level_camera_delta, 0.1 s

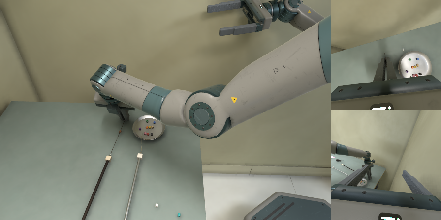R 173 394 866, -98 7 -17, -18 -13 97, 128. L -150 692 703, 7 93 37, 99 0 -17, 7. Camera 712, 0 68 73, 100 0 0

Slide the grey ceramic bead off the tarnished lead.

R500500500 L505499529500500500498
